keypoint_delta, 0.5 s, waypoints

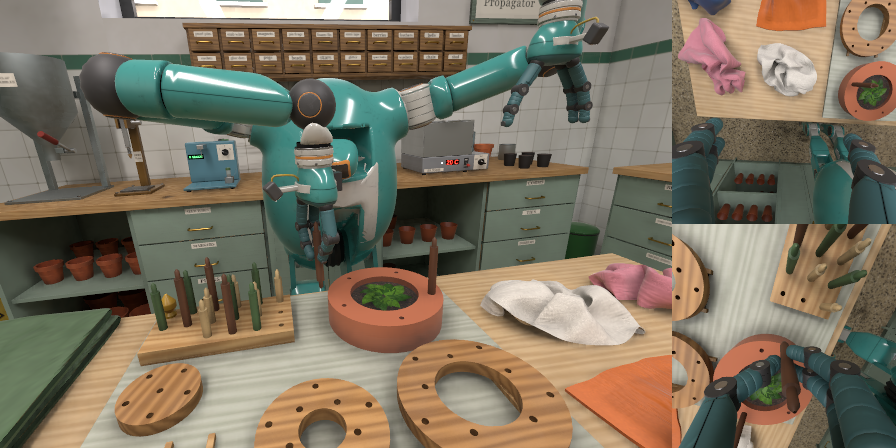R -37 207 503, -1 100 3, -52 -3 86, 4, tips 0 -11 145, 12 11 146, -12 9 147. L 380 3 611, 1 100 0, -98 0 -19, 126, tips 0 75 145, 12 -74 147, -12 -74 147. Base. Camera 1160, -1 30 95, 100 4 0

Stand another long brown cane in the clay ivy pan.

R628489576497500507502500499t500503498i500498499m500497499 L500500500 B500500500
